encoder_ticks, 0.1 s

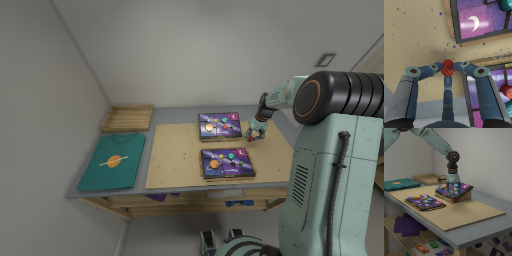R joints 18 32 91 3 48 -68, 504 -169 87, 1 -1 -100, 67 74 0, 24, tips 0 -21 146, 18 10 146, -16 9 147. Torso joints 270. Base. Camera 52 205 678, 68 -4 -74, -6 -100 0
2253,2413,3086,2085,2597,1277,24,0,-21,146,18,10,146,-16,9,147,270,0,0,2048

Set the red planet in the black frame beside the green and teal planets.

2225,2351,3199,2082,2551,1051,9,0,-18,145,15,8,145,-12,7,145,269,0,0,2048
